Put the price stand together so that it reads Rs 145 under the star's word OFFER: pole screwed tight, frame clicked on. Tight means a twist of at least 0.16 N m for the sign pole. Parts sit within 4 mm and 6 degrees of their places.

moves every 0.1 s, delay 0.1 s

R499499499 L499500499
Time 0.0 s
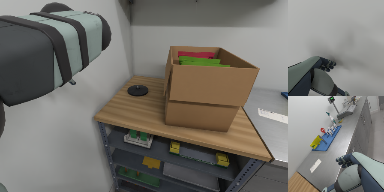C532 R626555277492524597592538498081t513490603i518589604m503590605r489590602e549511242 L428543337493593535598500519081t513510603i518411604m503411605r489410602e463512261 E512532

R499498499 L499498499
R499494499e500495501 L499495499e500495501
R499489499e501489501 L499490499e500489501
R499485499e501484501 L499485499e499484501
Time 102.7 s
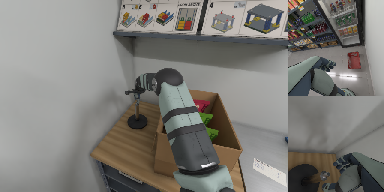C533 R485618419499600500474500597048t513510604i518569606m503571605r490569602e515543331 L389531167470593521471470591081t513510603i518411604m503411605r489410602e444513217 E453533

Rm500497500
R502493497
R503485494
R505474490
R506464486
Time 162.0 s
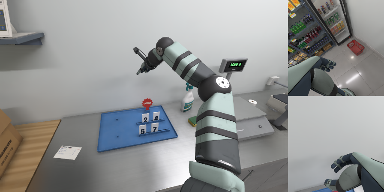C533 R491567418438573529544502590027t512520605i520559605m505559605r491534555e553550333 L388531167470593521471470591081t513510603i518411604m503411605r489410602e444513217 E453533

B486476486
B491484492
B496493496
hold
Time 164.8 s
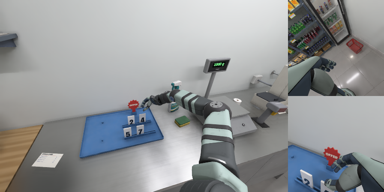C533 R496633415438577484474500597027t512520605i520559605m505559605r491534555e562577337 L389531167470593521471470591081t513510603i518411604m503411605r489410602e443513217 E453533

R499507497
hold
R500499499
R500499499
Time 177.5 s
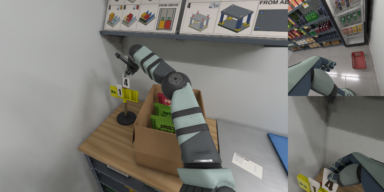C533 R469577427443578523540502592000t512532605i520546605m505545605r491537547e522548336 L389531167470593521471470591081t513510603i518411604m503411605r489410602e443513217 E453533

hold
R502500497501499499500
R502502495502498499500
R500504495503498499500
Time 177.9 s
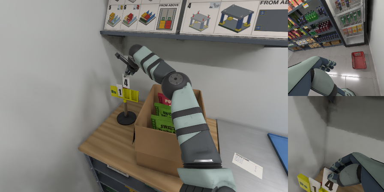C533 R469577427443579523539501592000t512532605i520546605m505545605r491537547e525548336 L389531167470593521471470591081t513510603i518411604m503411605r489410602e444513217 E453533

R500504495503498499500
R500505496
R500505497
R500505498
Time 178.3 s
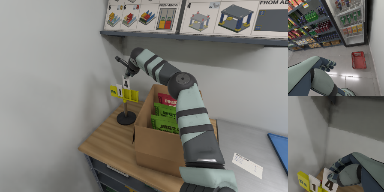C533 R469579426443579525537498593000t512532605i520546605m505545605r491537547e528549336 L389531167470593521471470591081t513510603i518411604m503411605r489410602e443513217 E453533

R500504498
R500503498
hold
R501500498
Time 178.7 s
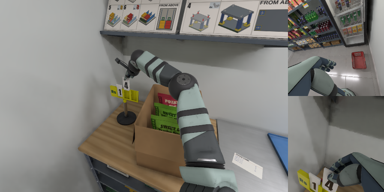C533 R469581426443579524537498593000t512532605i520546605m505545605r491537547e528549337 L389531167470593521471470591081t513510603i518411604m503411605r489410602e443513217 E453533

hold
hold
R500505498
R500512498
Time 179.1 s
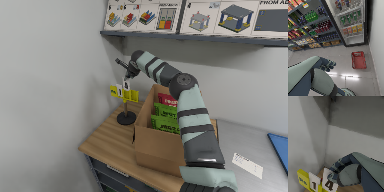C533 R469582426443579525537498593000t512532605i520546605m505545605r491537547e529550337 L389531167470593521471470591081t513510603i518411604m503411605r489410602e443513217 E453533

R500517498
R500519499
R501520499
R501519498
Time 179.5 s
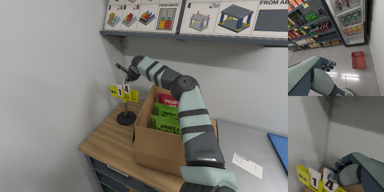C533 R469590426443579525537498593000t512532605i520546605m505545605r491537547e531553338 L389531167470593521471470591081t513510603i518411604m503411605r489410602e443513217 E453533

R500514498
R500510498t500513495i499495498m500494497
hold
hold
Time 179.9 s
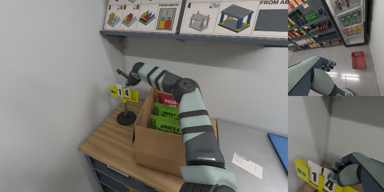C533 R469596426443579525537498593000t512533605i520546605m506545606r491537547e532555339 L389531167470593521471470591081t513510603i518411604m503411605r489410602e443513217 E453533

hold
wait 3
R499499498
hold
hold
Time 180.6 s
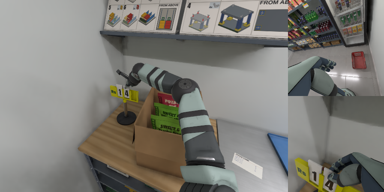C533 R469596426443579525537498593000t512533605i520546605m506546606r491537547e532555339 L389531167470593521471470591081t513510603i518411604m503411605r489410602e443513217 E453533

hold
R500500498t500506498i499497499m499497499
R500501498t499500500i500499500m500499500
Rt500499500i500501500m500501500
hold
Rt500499500i500501500m500501500
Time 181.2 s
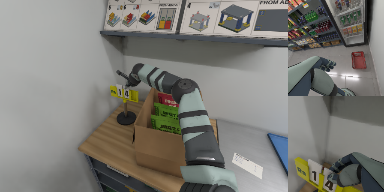C533 R469597426443579525537498593004t512531605i520547605m506547606r491537547e532555339 L389531167470593521471470591081t513510603i518411604m503411605r489410602e443513217 E453533

R500499498i500501500m500501500
Rt500495500i500505500m500505500
R501497498t500492500i500509500m500509499r500499504
R503489497t501490499i500511500m499511499
R505479497r500499504
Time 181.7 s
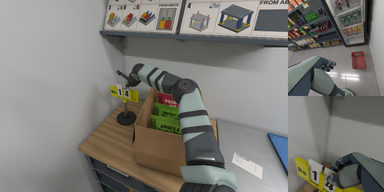C533 R469596426443579524537498593016t512525605i520554605m506554605r491536549e532554339 L389531167470593521471470591081t513510603i518411604m503411605r489410602e444513217 E453533

R506472496t500496500i500503500m499504500r500499504
R506470493500499500500r500499504
R499476486500497500500r500499504
R490484478500494500500
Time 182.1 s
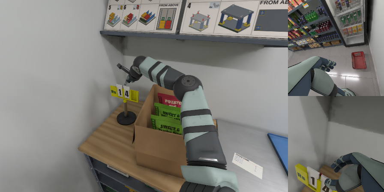C533 R471585424443579524536498593027t512520605i520559605m505559605r491534554e534550337 L389531167470593521471470591081t513510603i518411604m503411605r489410602e444513217 E453533

R482489469500490501500e511498498
R477490461499487502500e513500499
R474490457499484502500
R473490457499482502500
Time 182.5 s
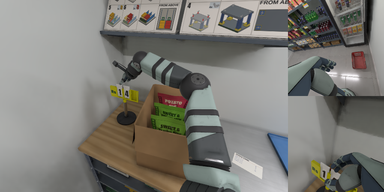C533 R462580410439578514521499598027t512520605i520559605m505559605r491534555e539549336 L389531167470593521471470591081t513510603i518411604m503411605r489410602e443513217 E453533

R474491458499482503500
R475491459499482503500
R476491461499482502500
R476491461499481503500
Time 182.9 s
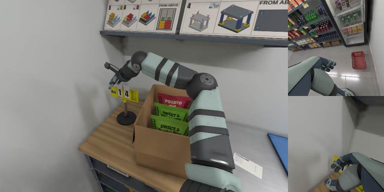C533 R451577392435576496494500600027t512520605i520559605m505559605r491534555e542548335 L389531167470593521471470591081t513510603i518411604m503411605r489410602e443513217 E453533

R475490460499481503500
R476489459499482502500
R475488457499482502500
R475487457499483503500
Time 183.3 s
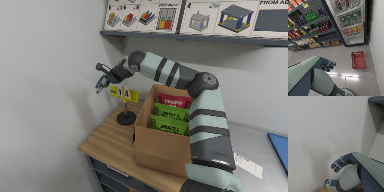C533 R440572375436573477467501595027t512520605i520559605m505559605r491534555e541547334 L389531167470593521471470591081t513510603i518411604m503411605r489410602e443513217 E453533

R476488459499485502500
R479490465500488502500
R484492473500492501500e489499501
R489494482499495501500e491500501
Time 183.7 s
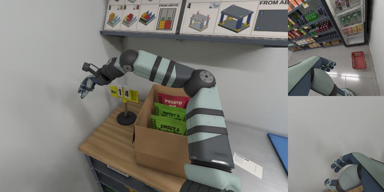C533 R430568358440571464449500586027t512520605i520559605m505559605r491534555e537545334 L389531167470593521471470591081t513510603i518411604m503411605r489410602e444513217 E453533

R496497491
R500499497500499500500
hold
hold
